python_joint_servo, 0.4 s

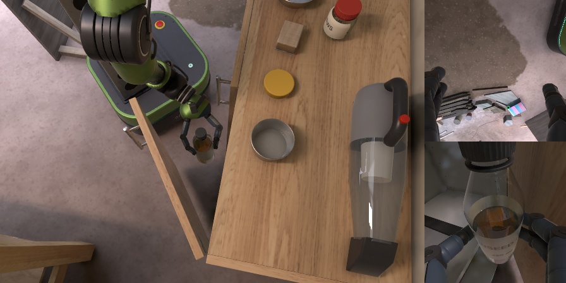R joints -48 -58 82 -60 -85 -97, -55 -586 603, -32 -87 -37, -94 34 1, 46, tips 0 -30 144, 12 32 146, -12 34 146. L joints 0 41 32 0 -113 0, 599 220 625, 0 0 -100, -100 0 0, 126, tips 0 75 145, 12 -74 147, -12 -74 147. Torso joints 502. Camera -167 -829 1460, 16 27 -95, 83 -56 -2
right.servo_j([-0.842, -1.015, 1.430, -1.040, -1.485, -1.698])
right.gripper.move(0.046)
right.move_thumb(0.000, -0.030, 0.144)
right.move_index(0.012, 0.032, 0.146)
right.move_middle(-0.012, 0.034, 0.146)
left.servo_j([-0.001, 0.710, 0.567, -0.001, -1.976, 0.001])
left.gripper.move(0.126)
left.move_thumb(0.000, 0.075, 0.145)
left.move_index(0.012, -0.074, 0.147)
left.move_middle(-0.012, -0.074, 0.147)
torso.move(0.502)

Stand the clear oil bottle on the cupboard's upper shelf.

right.servo_j([-0.842, -1.030, 1.456, -1.039, -1.490, -1.707])
right.gripper.move(0.031)
right.move_thumb(0.000, 0.000, 0.133)
right.move_index(0.012, 0.005, 0.138)
right.move_middle(-0.012, 0.004, 0.137)
left.servo_j([0.000, 0.695, 0.611, -0.001, -2.006, 0.001])
torso.move(0.474)
